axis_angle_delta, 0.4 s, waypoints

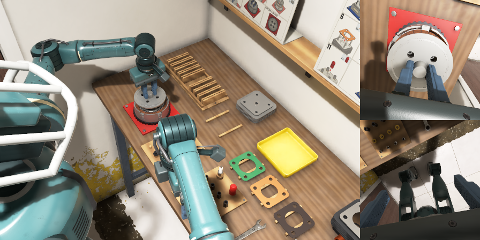R 349 -49 288, 0 0 -100, 0 -100 0, 110. L 413 457 104, 1 2 -100, -98 -20 -2, 23. Base. Camera 214 -482 1047, 21 63 -75, 95 -32 0

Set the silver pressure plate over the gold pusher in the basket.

right position: 0.0 0.0 0.0
left position: -0.1 0.1 -0.8; rotation: -0.20 -0.87 0.45 1.1; gripper: 0.0
base: 0.0 0.0 0.0
